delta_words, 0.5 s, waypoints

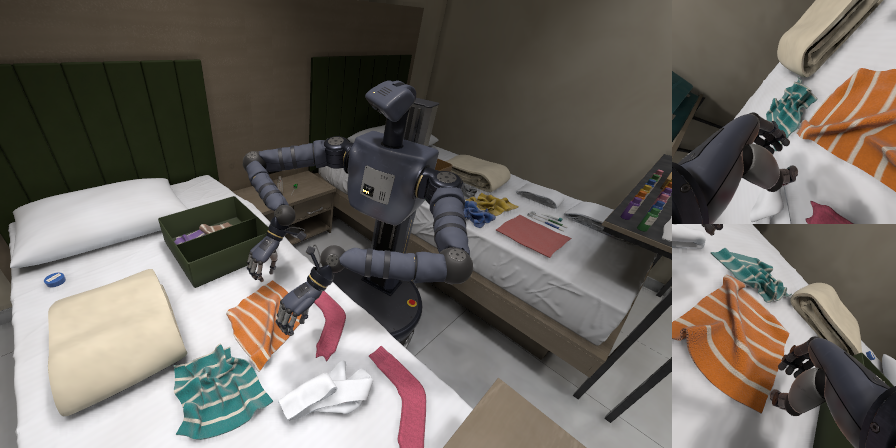R -192 789 821, -2 100 -3, -63 -3 -78, 32, tips 15 23 124, 21 70 126, 4 71 125, -12 71 121, -28 73 109. L -66 735 578, -1 99 -13, 87 7 49, 32, tips 15 -23 124, 21 -70 125, 4 -70 125, -12 -71 122, -27 -72 109. Base. Camera 1437, 4 56 83, 100 -7 0

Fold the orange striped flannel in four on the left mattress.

R right 17 down 25 away 7 tipaway 0 open 1t500500500i500500500l500500500 L right 49 down 1 away 46 tipaway 1 cw 1 tipright 2 close 1t500501500i500500500m500500500r500500500l500500500 B500500500
